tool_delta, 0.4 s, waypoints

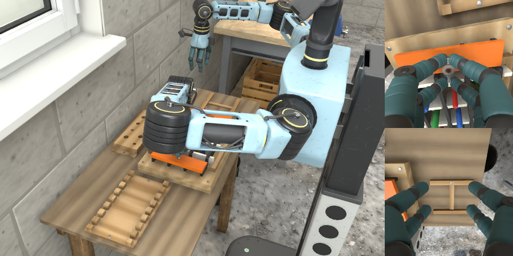R 58 696 1382, 0 100 0, 36 0 93, 50, tips 19 -34 131, 19 33 131, -19 33 131, -19 -34 131. L -8 768 935, 1 100 0, -85 0 53, 0, tips 19 6 130, 19 -8 131, -19 -7 131, -19 8 130. Base. Camera 836, 3 59 81, 100 -4 0

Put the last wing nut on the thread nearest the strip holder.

R500500500500500500501t500500500i500500500m500500500r500500500 L500500506500501534500t500487493i500521489m500519489r500481490 B500500500
